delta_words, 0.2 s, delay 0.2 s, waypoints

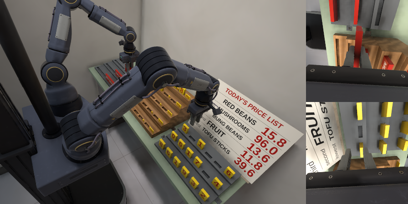R 253 624 567, 1 100 0, -82 0 -57, 27. L -99 597 940, -1 100 0, 82 1 57, 11. Base. Camera 737, 5 67 74, 100 -8 0

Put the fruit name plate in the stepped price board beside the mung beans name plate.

R right 55 down 15 near 88 cw 1 L right 19 down 47 near 65 tipaway 0 close 11 B500500500
